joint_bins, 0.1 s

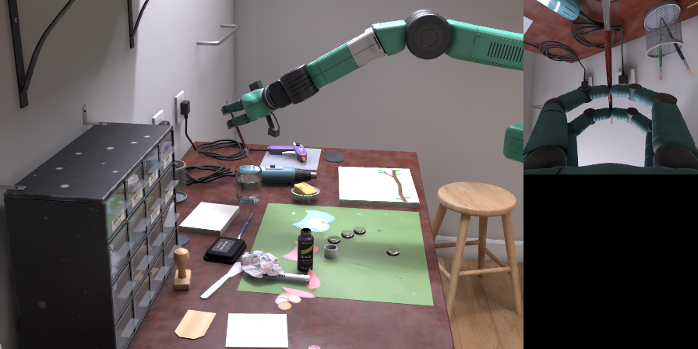R joints -48 72 48 -83 32 12, 713 538 211, 86 17 -49, -20 98 0, 0, tips 18 -9 130, 18 7 131, -18 7 130, -18 -8 130. Torso joints 830. Camera -722 1513 695, 75 -56 -35, -60 -80 0

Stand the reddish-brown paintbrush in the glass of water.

128 132 128 122 128 135 0 128 128 128 128 128 128 128 128 128 128 128 128 128
